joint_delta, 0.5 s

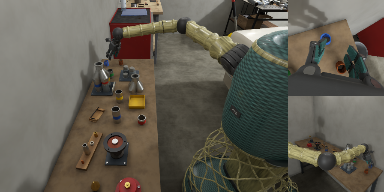R joints 143 85 30 80 -106 -64 -132, 669 -953 89, 29 -35 -89, -76 -65 0, 64. Torso joints 589. Camera 688 374 735, -17 -75 -64, -98 22 0

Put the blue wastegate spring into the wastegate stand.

R421400473421605610474502
